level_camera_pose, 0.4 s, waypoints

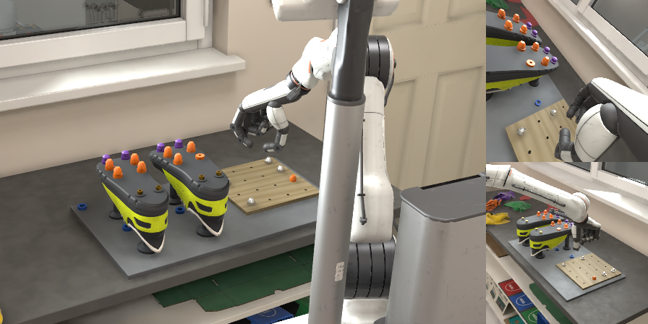R 70 845 1814, -2 100 -1, -88 -1 48, 13, tips 24 42 155, 24 91 157, 9 62 105, -14 57 94, -30 56 84. Base. Camera 981, 2 44 90, 100 -4 0
R517711704498600499412499548013t500500500i500500500m500500500r500500500l500500500 B500500500

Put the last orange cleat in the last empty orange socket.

R539731718499600500412499548013t500499500i500499500m500501500l500499499
